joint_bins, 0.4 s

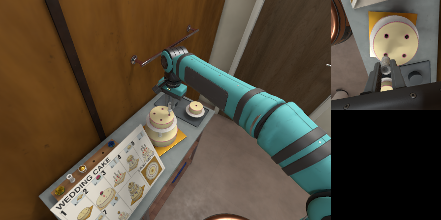R joints 28 4 95 0 81 62, 629 -300 234, 0 0 -100, 100 0 0, 18. Camera 372 173 763, 35 -59 -72, -83 -56 6

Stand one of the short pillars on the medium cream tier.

128 129 135 128 120 128 31
